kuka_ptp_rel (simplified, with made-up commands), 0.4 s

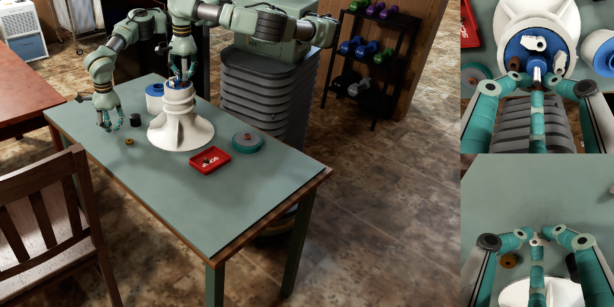R joints 90 29 -104 51 -110 95 -15, 645 -300 800, 0 0 -100, -99 -13 0, 13, tips 0 -14 147, 13 7 147, -13 7 147. L joints 107 -3 -90 80 -110 112 -28, 455 -109 981, 0 0 -100, 27 -96 0, 13, tips 0 14 147, 13 -7 146, -13 -7 146. Torso joints 271. Base. Camera 1353 663 1550, -67 -43 -61, -56 83 3

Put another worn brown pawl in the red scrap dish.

R: PTP_REL {A1 8.82, A2 3.61, A3 -0.82, A4 17.21, A5 -0.63, A6 5.92, A7 2.44}
R: GRIP(0.0)
L: PTP_REL {A1 3.51, A2 -0.25, A3 0.62, A4 -2.22, A5 1.99, A6 2.39, A7 -2.76}
L: GRIP(0.0)
